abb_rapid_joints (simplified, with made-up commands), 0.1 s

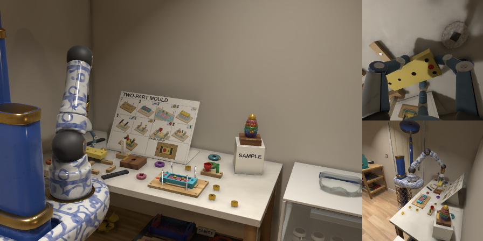R joints -23 33 11 103 -9 46 7, 457 242 43, 0 -1 -100, 85 53 -1, 61, tips 0 -39 146, 32 18 145, -34 21 146. Torso joints 533. Base. Camera -926 -797 708, 89 36 -29, 39 -92 4
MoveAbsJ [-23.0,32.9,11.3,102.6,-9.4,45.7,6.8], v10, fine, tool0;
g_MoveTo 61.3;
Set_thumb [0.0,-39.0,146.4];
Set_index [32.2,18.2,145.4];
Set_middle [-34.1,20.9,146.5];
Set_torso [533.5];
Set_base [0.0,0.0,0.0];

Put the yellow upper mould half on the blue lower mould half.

MoveAbsJ [-18.0,23.6,11.7,112.7,-8.5,39.0,2.7], v500, fine, tool0;
g_MoveTo 46.4;
Set_thumb [0.0,-26.9,143.5];
Set_index [21.4,12.4,142.3];
Set_middle [-20.1,9.9,141.5];
Set_base [0.0,0.1,0.0];
